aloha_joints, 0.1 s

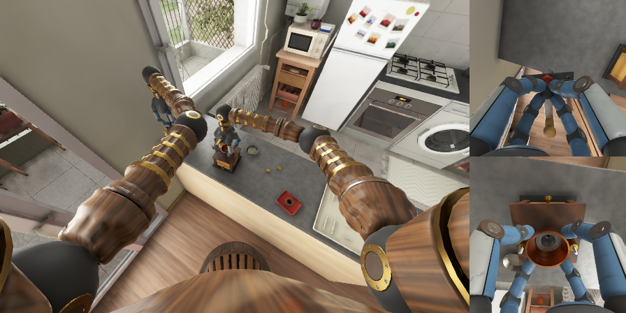R joints 16 63 -89 74 63 -84 41, 722 20 1057, 0 0 -100, 95 31 0, 69, tips 0 -44 179, 44 0 179, 0 44 179, -45 0 179. L joints -21 71 78 60 -68 -90 83, 852 344 1172, -1 0 -100, 50 -86 0, 17, tips 0 17 178, 17 0 178, 0 -20 179, -19 0 179. Torso joints 635. Base. Camera 113 -3 1867, 56 -2 -83, -4 -100 0
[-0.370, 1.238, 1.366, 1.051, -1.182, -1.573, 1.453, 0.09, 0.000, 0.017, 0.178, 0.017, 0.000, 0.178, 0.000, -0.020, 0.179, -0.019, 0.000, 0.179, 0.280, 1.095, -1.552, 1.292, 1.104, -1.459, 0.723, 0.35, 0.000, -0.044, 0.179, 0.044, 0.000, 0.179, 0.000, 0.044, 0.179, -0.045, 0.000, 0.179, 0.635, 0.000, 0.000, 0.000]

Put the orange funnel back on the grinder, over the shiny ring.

[-0.370, 1.238, 1.366, 1.052, -1.183, -1.575, 1.454, 0.01, -0.002, 0.006, 0.172, 0.001, -0.003, 0.168, -0.005, 0.015, 0.153, 0.010, -0.010, 0.160, 0.278, 1.090, -1.553, 1.285, 1.100, -1.454, 0.720, 0.28, 0.000, -0.036, 0.176, 0.032, 0.000, 0.174, 0.000, 0.033, 0.175, -0.032, -0.001, 0.175, 0.635, 0.000, 0.000, 0.000]
